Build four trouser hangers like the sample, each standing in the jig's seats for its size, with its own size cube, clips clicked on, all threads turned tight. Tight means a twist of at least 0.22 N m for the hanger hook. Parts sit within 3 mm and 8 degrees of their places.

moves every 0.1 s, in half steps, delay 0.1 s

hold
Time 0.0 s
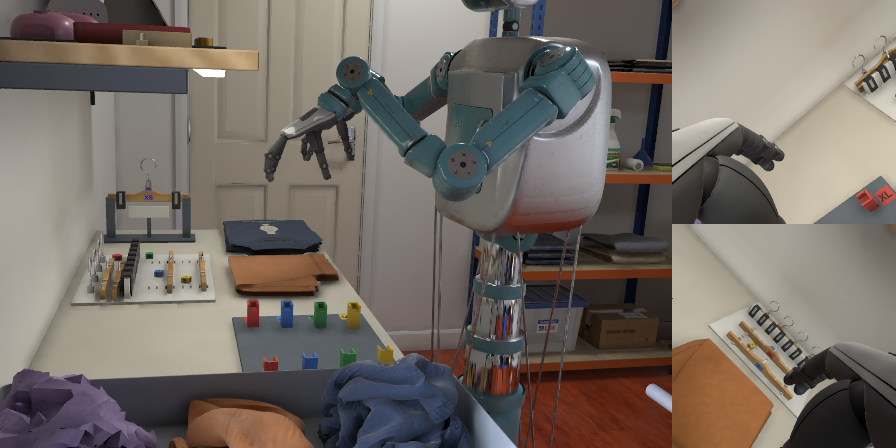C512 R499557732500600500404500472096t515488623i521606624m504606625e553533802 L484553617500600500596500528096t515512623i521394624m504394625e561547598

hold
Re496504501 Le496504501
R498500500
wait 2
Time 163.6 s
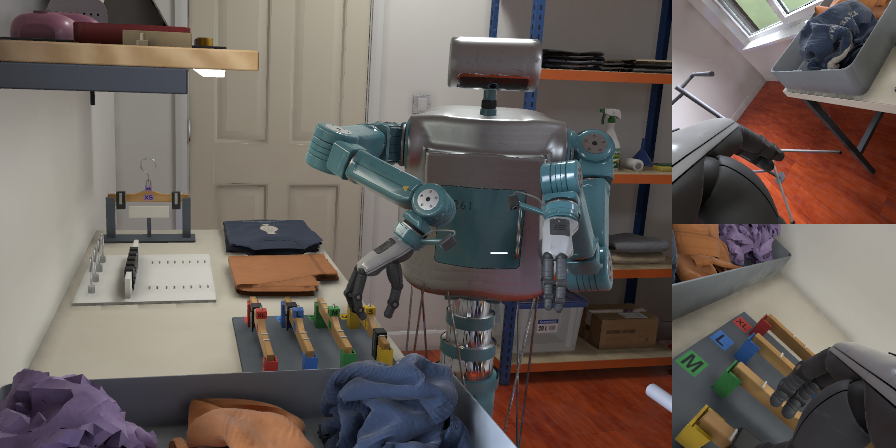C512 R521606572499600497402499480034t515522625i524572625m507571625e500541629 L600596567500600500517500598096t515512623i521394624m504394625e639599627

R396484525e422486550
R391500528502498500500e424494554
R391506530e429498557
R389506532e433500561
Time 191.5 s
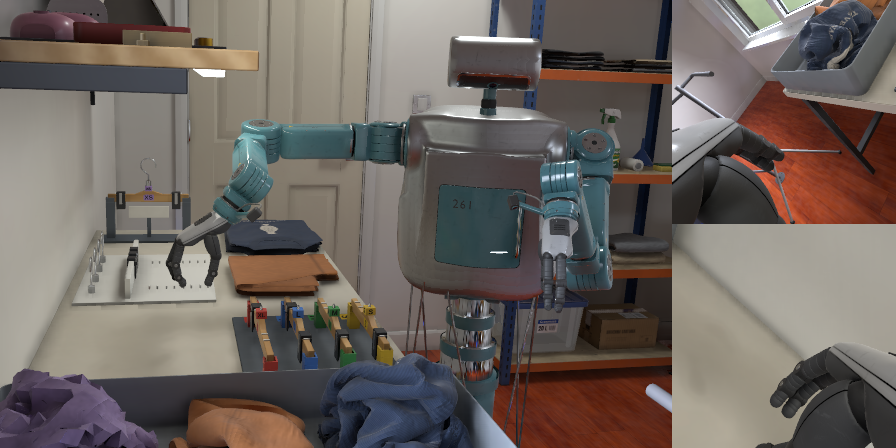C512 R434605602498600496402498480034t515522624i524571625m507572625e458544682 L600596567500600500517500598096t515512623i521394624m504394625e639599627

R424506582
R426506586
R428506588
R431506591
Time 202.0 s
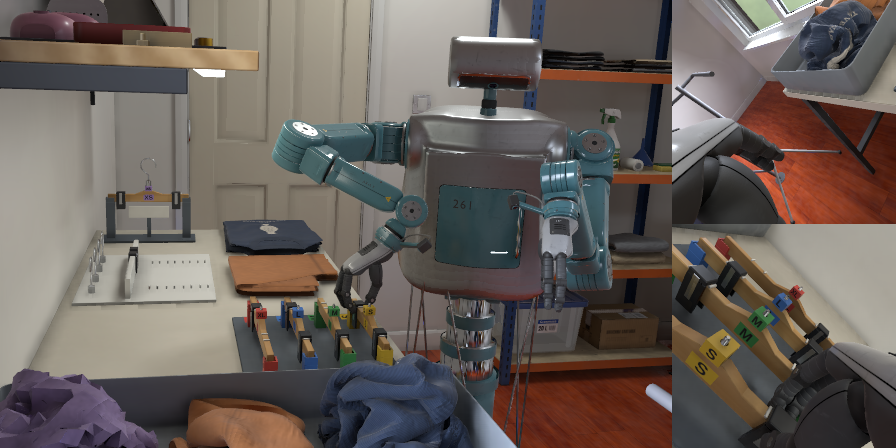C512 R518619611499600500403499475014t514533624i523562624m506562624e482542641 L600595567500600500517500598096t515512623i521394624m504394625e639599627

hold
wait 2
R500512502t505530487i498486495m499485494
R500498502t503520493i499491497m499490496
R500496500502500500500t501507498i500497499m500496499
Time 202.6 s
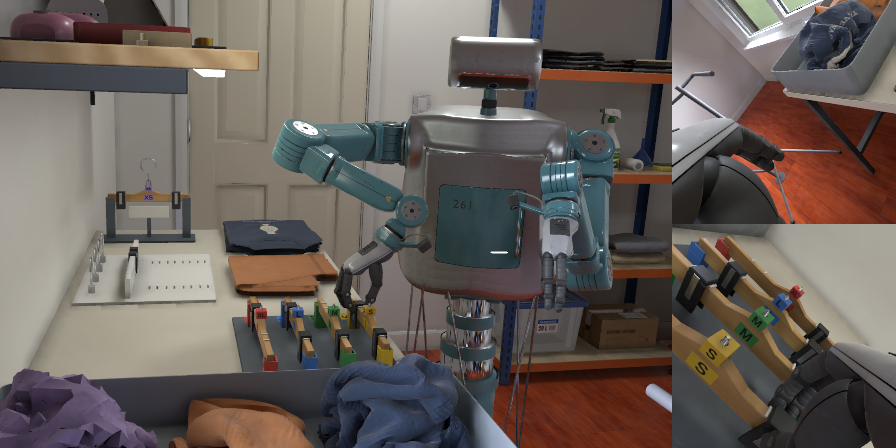C512 R518619611499600500403499475014t514533624i523562625m506562624e482542641 L600596567500600500517500598096t515512623i521394624m504394625e639599627

Rt499500500i500501500m500500499
Rt500499500m500501500
Rt500499500i500501500m500501500
Rt500499500i500502500m500502500
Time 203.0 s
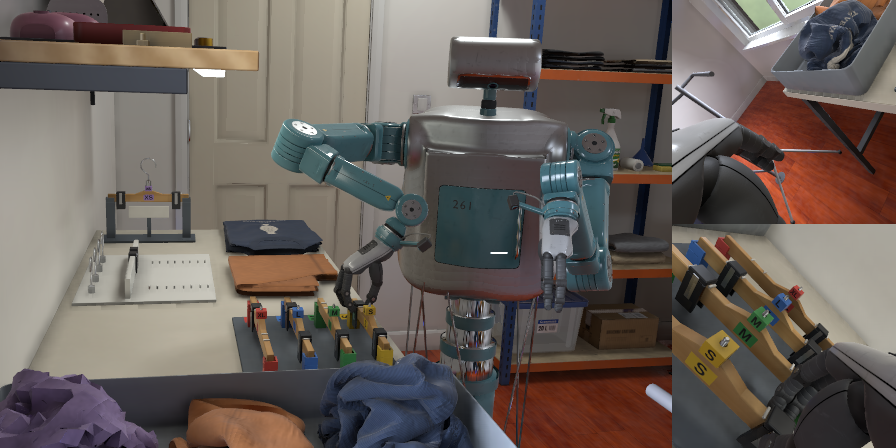C512 R518619611499600501403499475019t514530624i523564625m506564625e482542641 L600595567500600500517500598096t515512623i521394624m504394625e639599627

Rt500494500i500506500m500506500
Rt500491500i500508500m500507500
Rt501493500i500506500
Rt501497500i500502500
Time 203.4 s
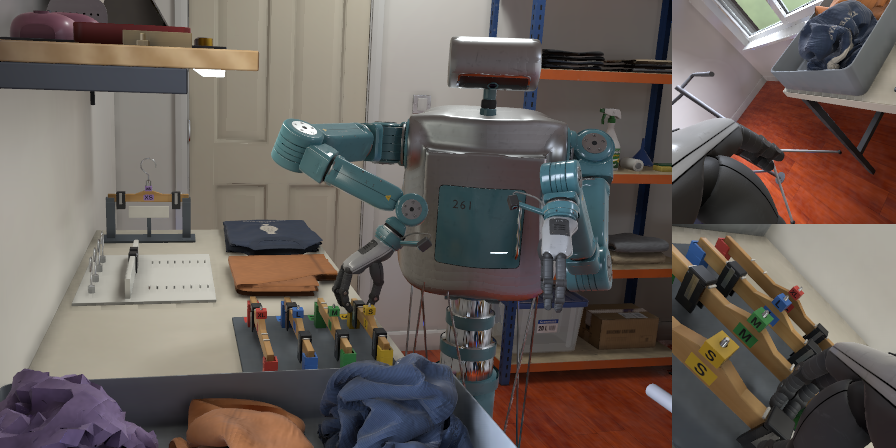C512 R518618611499600501403499475031t514524624i523570625m506570625e482542641 L600596567500600500517500598096t515512623i521394624m504394625e639599627

R500496500
R498470500
R492444501
R464434501
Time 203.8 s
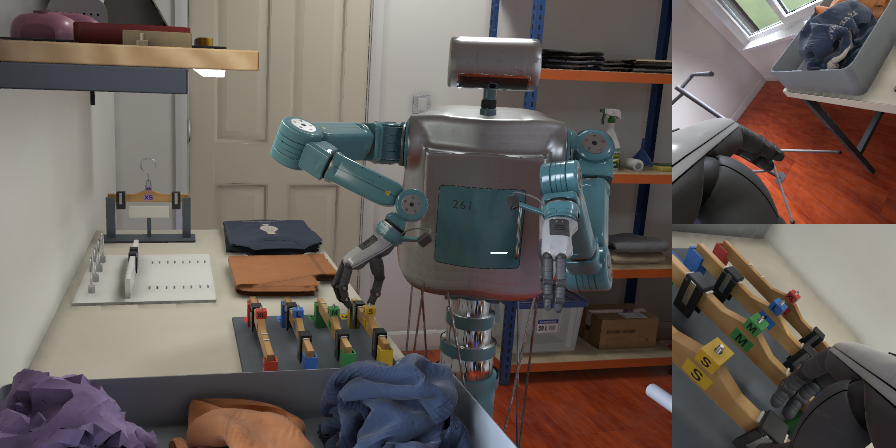C512 R518614611499600501403499475034t515522624i523571625m506571625e482540642 L600596567500600500517500598096t515512623i521394624m504394625e639599627

R432440501e451460559
R406464506500502502500e441474574
R397488511499502504500e442494580
R391502518e445508588
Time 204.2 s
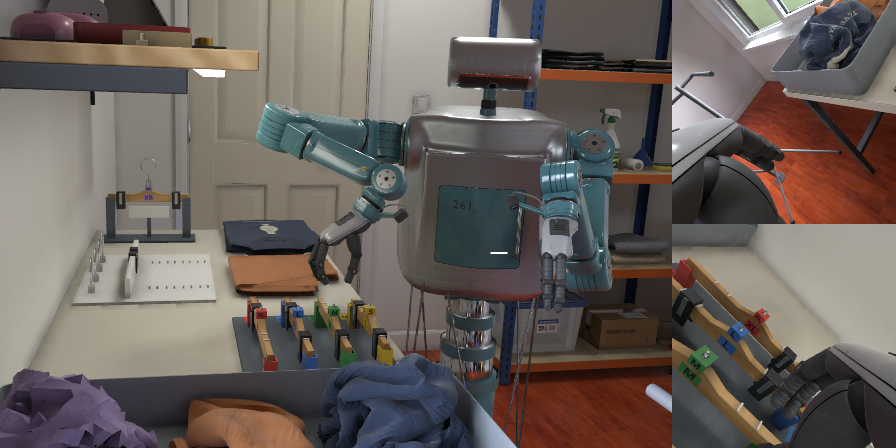C512 R503604612498600500403498476034t515522624i523571625m506571625e472533653 L600596567500600500517500598096t515512623i521394624m504394625e639599627

R392504522e446512598
R392504526498500502500e454518601
R393504530e464520599
R396506535501500504500e469526605
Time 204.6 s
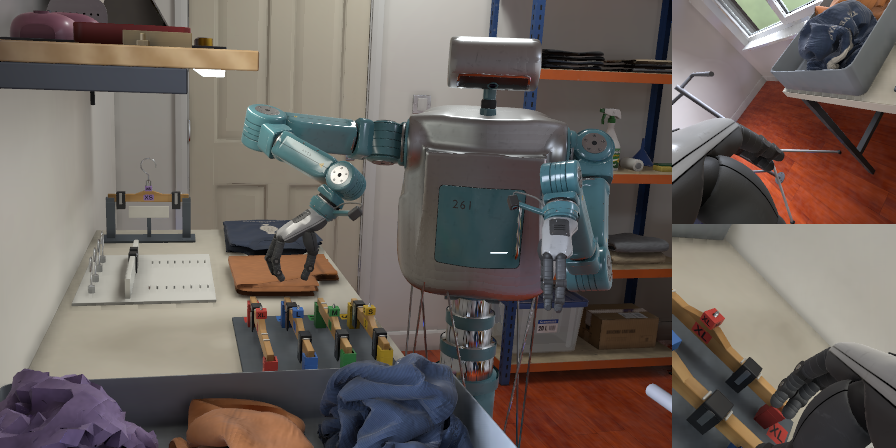C512 R480605616497600500403497476034t515522624i523571625m506571625e461536673 L600595567500600500517500598096t515512623i521394624m504394625e639599627

R398506541e479538603
R401504547
R402502553498502502500
R404502556
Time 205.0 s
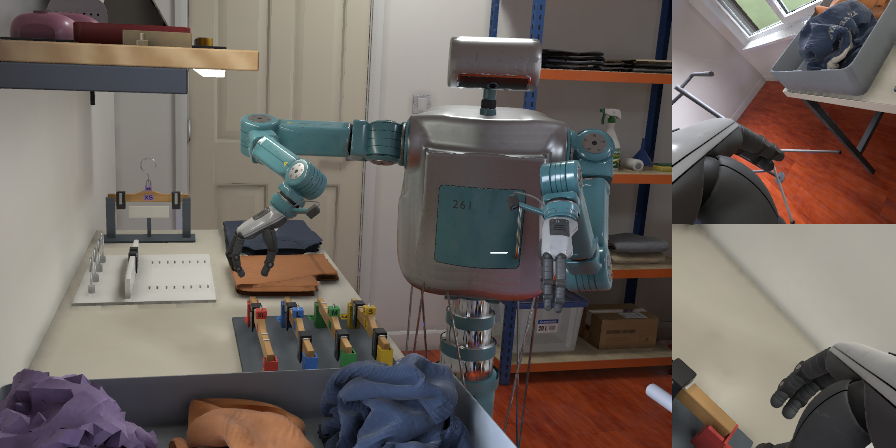C512 R459606626496600500403496476034t515522624i523571625m506571625e457542695 L600596567500600500517500598096t515512623i521394624m504394625e639599627

R407504560499500504500
R412504566
R414504569
R419504573498502502500e529530583
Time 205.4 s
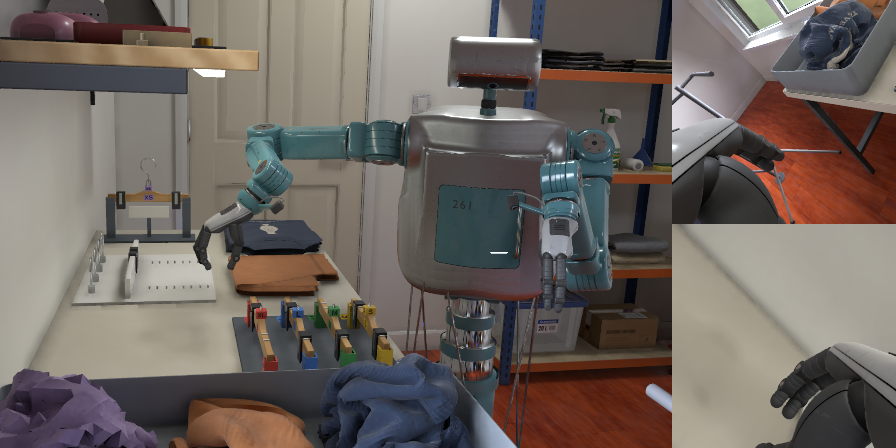C512 R440607639494600499403494476034t515522624i523571625m506571625e459549716 L600596567500600500517500598096t515512623i521394624m504394625e639599627

R421504577e532528575
R423504580498500502500e535526568
R426504582e537520566
R430504583499500504500
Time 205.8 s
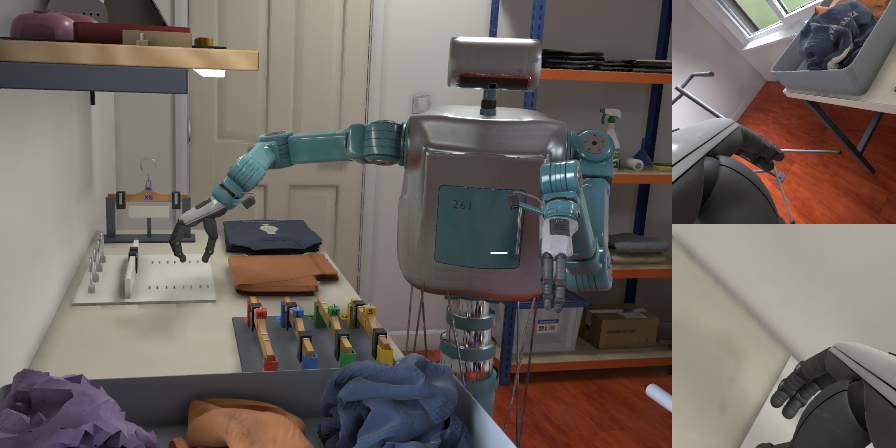C512 R425607653493600499403493477034t515522624i523571625m506571625e465554732 L600595567500600500517500598096t515512623i521394624m504394625e639599627

R432504585
R432506587501502504500
R432506587e529508537
R433504589
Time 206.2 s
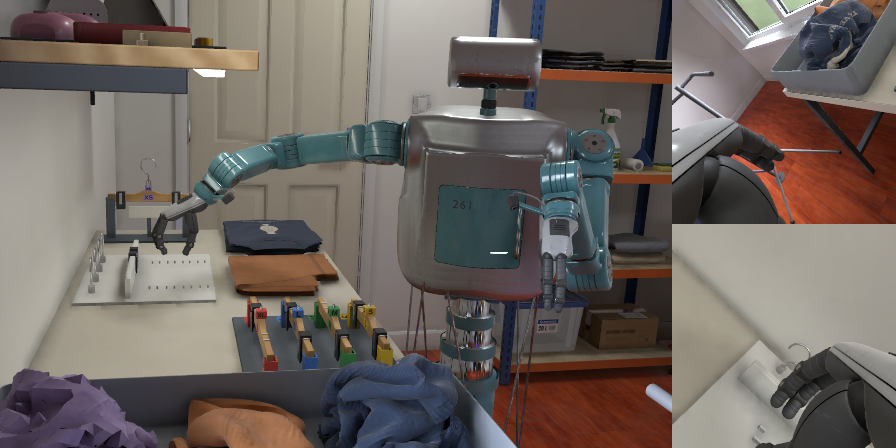C512 R411608671491600498403491477034t515522624i523571625m506571625e472556743 L600596567500600500517500598096t515512623i521394624m504394625e639599627

R434504587499500504500
R435504589
R435506589499502504500
R432506587499502504500e502500504
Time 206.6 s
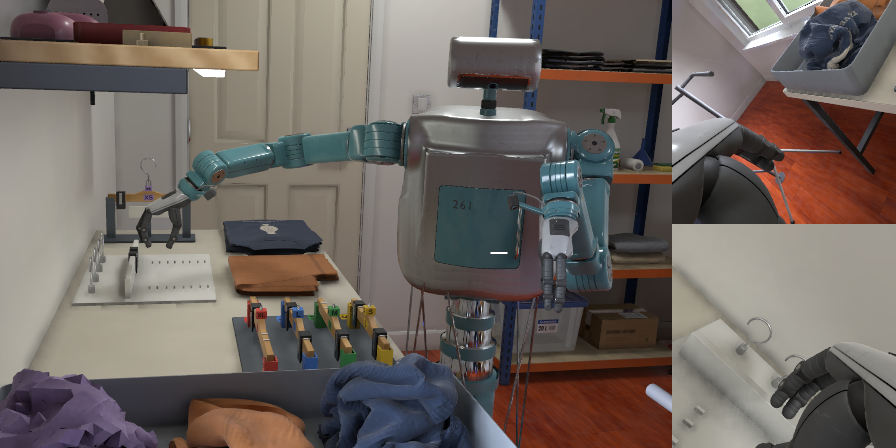C512 R395609692489599498403489477034t515522624i523571625m506571625e477556748 L600596567500600500517500598096t515512623i521394624m504394625e639599627

R432508587e498504496
R432510587499502504500
R436512583499502506500
R446520565
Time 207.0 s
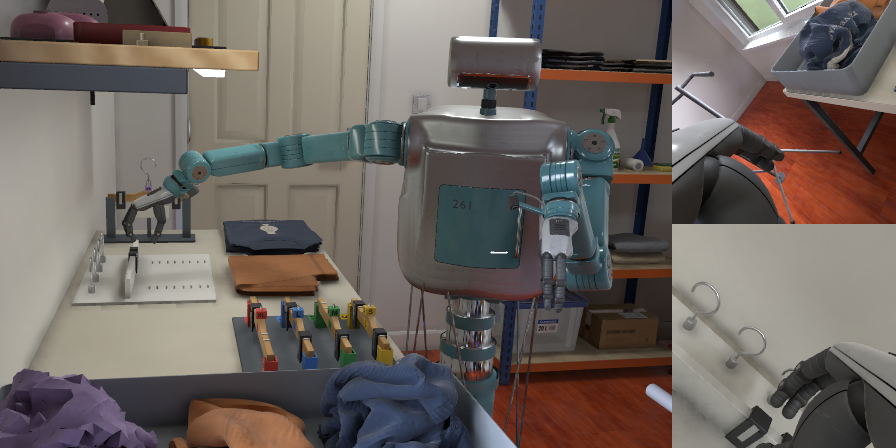C512 R381611710487599496403487479034t515522624i523571625m506571625e476556747 L600596567500600500517500598096t515512623i521394624m504394625e639599627

R459526543
R476520521
hold
hold
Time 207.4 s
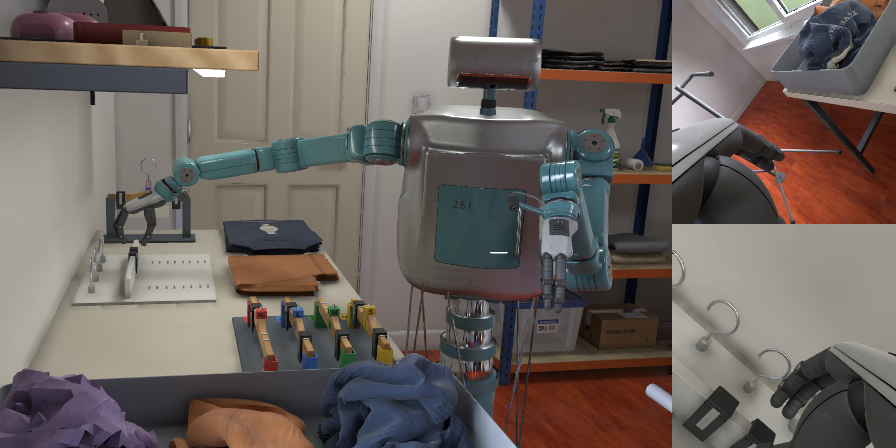C512 R374615718486599496403485479034t515522624i523571625m506571625e473559742 L600596567500600500517500598096t515512623i521394624m504394625e639599627

hold
R500516500502500500500
R502532500
R502534500502500502500
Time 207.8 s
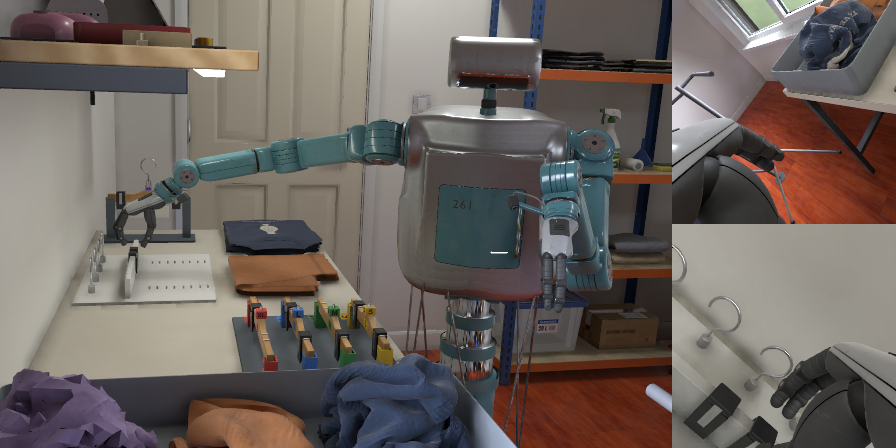C512 R374617718486599497403485479034t515522624i523571625m506571625e473559742 L600596567500600500517500598096t515512623i521394624m504394625e639599627

R500526500
R500516502
R500506500
hold
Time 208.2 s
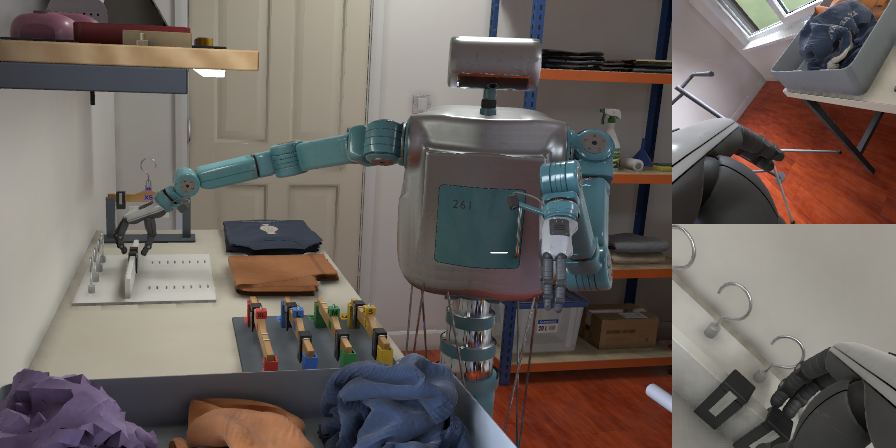C512 R374622718485599498403485479034t515522624i523571625m506571625e472561741 L600596567500600500517500598096t515512623i521394624m504394625e639599627

Rt500503500i500499500m500498500
Rt500505500i500497500m500495500
Rt500505500
Rt500504500i500497500m500495500
Rt500504500i500497500m500495500
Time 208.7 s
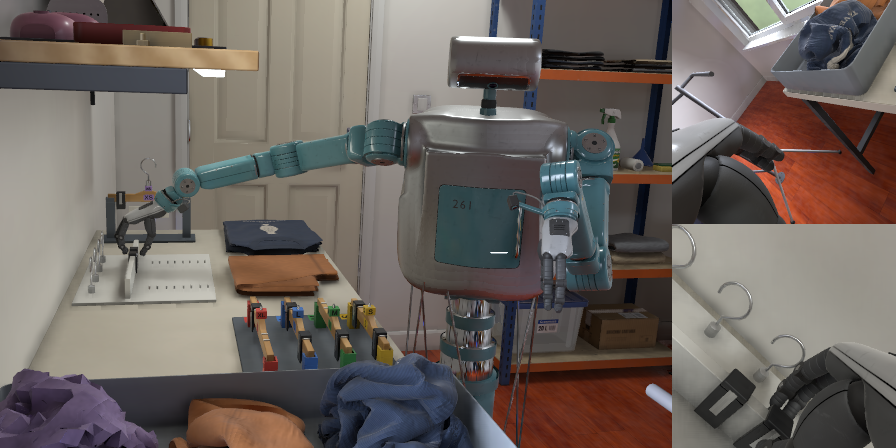C512 R374622718485599498403485479027t515526624i523569625m506567625e472561741 L600596567500600500517500598096t515512623i521394624m504394625e639599627

Rm500495500
Rt500503500i500497500m500495500
Rt500504500i500497501m500501500
Rt500499500i500497501m500501500
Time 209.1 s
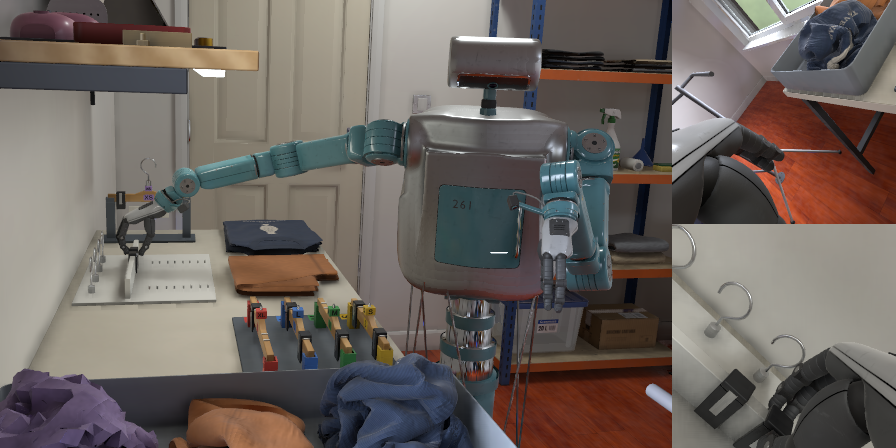C512 R374622718485599498403485479020t515529624i523566625m506563626e472561741 L600596567500600500517500598096t515512623i521394624m504394625e639599627

Ri500496500
Rt500501499i500499499m500498499
Rt500506499i500498499m500496499
Rt501510498i500496499m500495498
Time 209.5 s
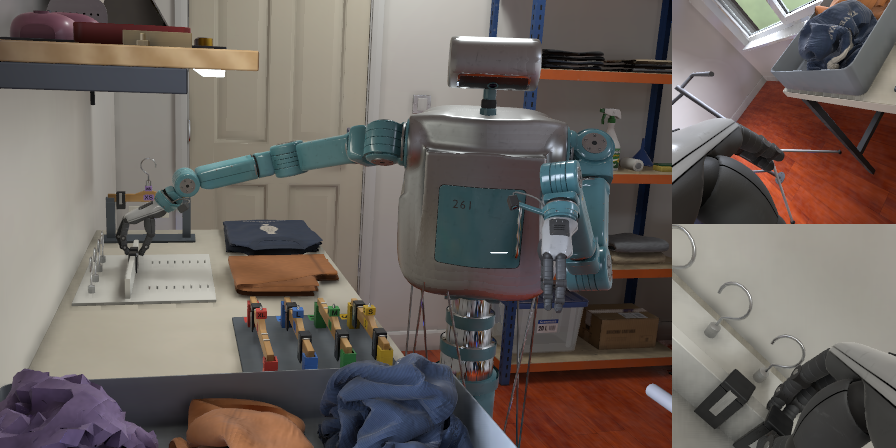C512 R374622718485599498403485479020t515529624i524563626m506564626e472561741 L600596567500600500517500598096t515512623i521394624m504394625e639599627

Rt501511497i499494498m500495498
R500494500
R500468500
R502434500t501510498i499495499
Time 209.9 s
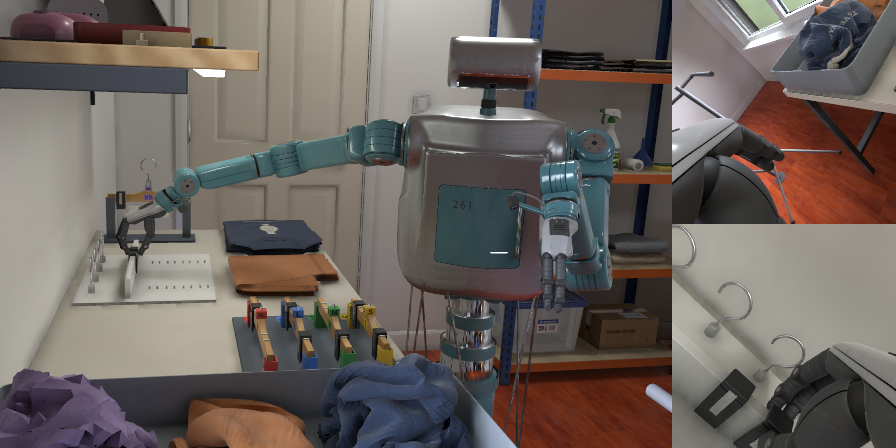C512 R374622718485599498403485479016t515531624i524563625m507563625e472561741 L600596567500600500517500598096t515512623i521394624m504394625e639599627

R507406493
R516398484
R540416463e522470533
R561444442
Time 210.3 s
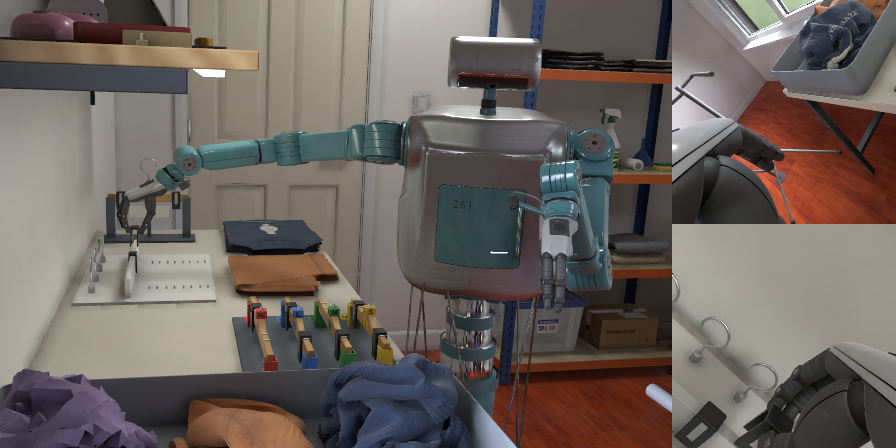C512 R375605716485599498403485479016t515531624i523563625m507563625e474553746 L600596567500600500517500598096t515512623i521394624m504394625e639599627

R575472426
R578490418
R577498410498500498500
R575500406e495506495
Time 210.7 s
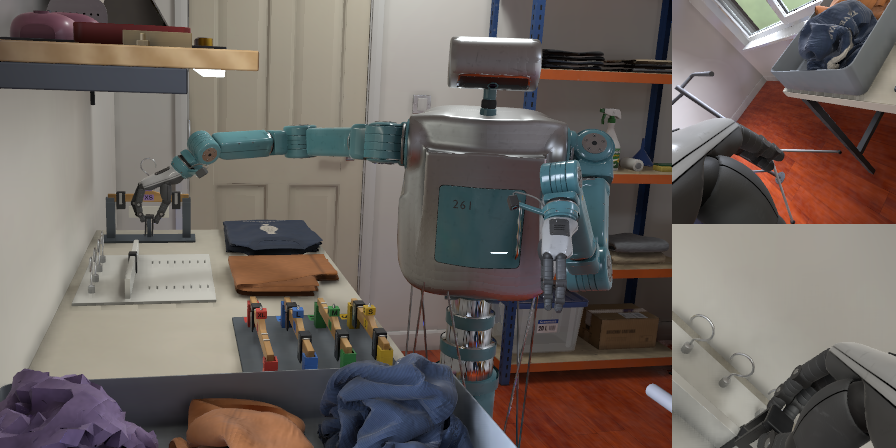C512 R390597702484599498403484479016t515531624i523563625m507563625e479550752 L600596567500600500517500598096t515512623i521394624m504394625e639599627

R571500404500500498500e488510487
R566498403
R564498403
R566498401
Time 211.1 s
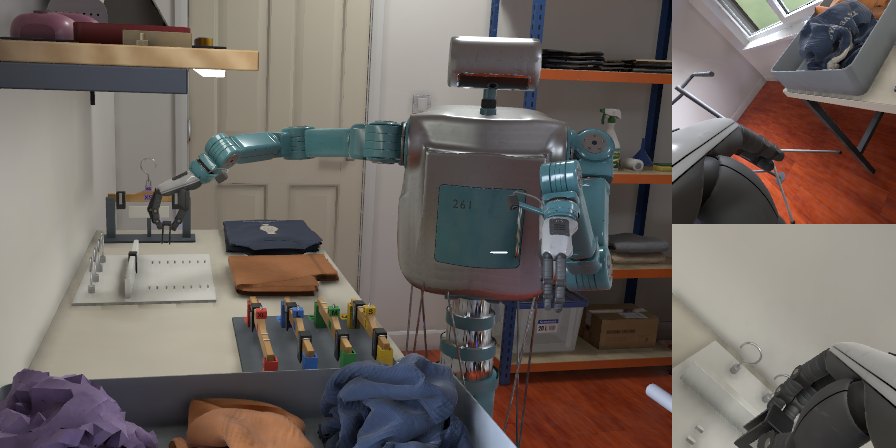C512 R404596683484599498403484480016t515531624i523563625m507563625e477551750 L600596567500600500517500598096t515512623i521394624m504394625e639599627

R566498401
R566498403e458498441
R569500405e457498433
R571498406e458494427
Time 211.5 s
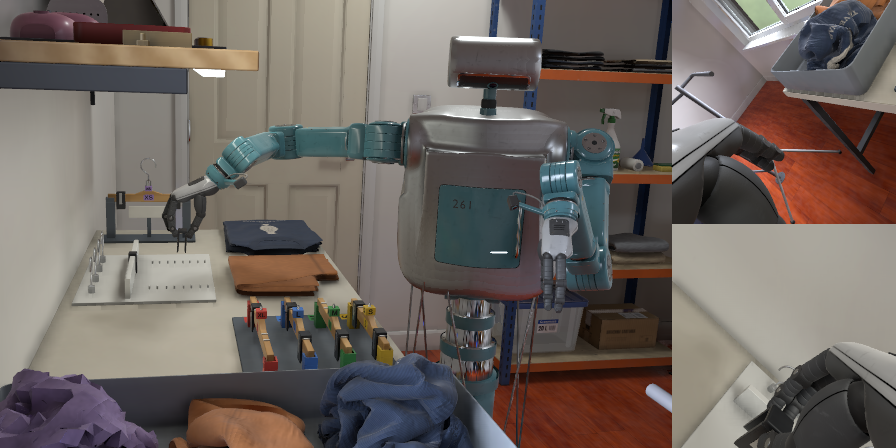C512 R418596662485599498403485480016t515531624i523563625m507563625e469550740 L600596567500600500517500598096t515512623i521394624m504394625e639599627

R573498410e460488420
R578500414
R582500417
R585498421
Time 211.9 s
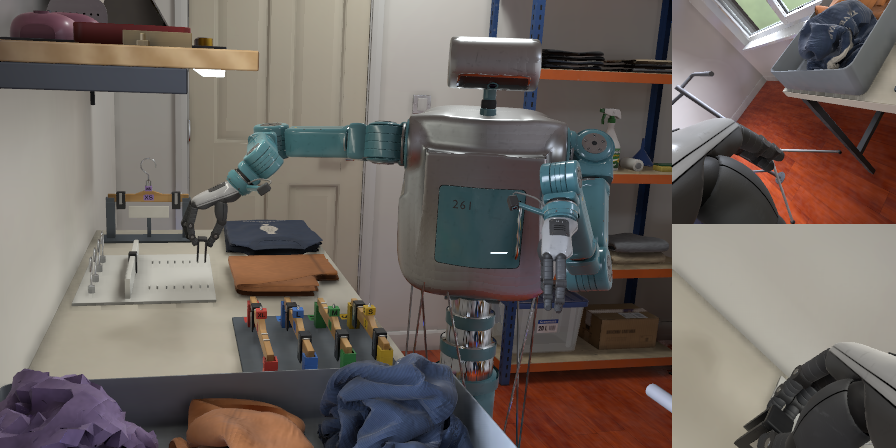C512 R431596645485599497403484480016t515531624i523563625m507563625e461548723 L600596567500600500517500598096t515512623i521394624m504394625e639599627

R589498426
R594498430
R599498435
R601498441e506480386
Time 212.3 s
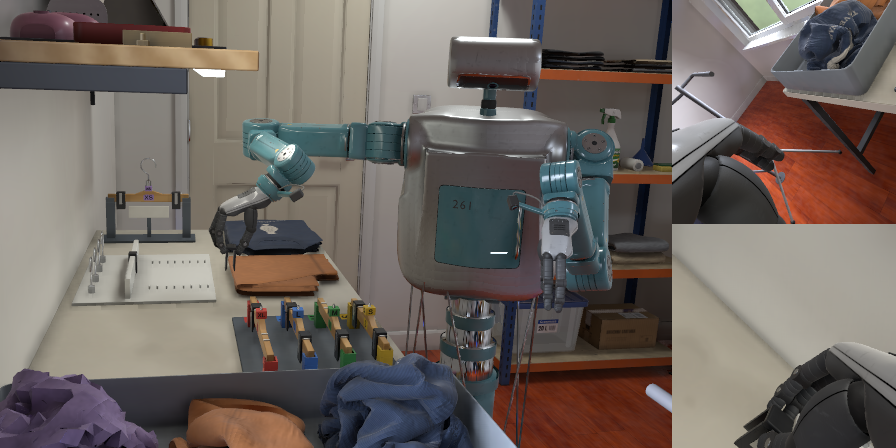C512 R452595627485599497403485480016t515531624i523563625m507563625e457544702 L600596567500600500517500598096t515512623i521394624m504394625e639599627

R604500446
R605498452
R608500458e536488387
R610500462e546474387
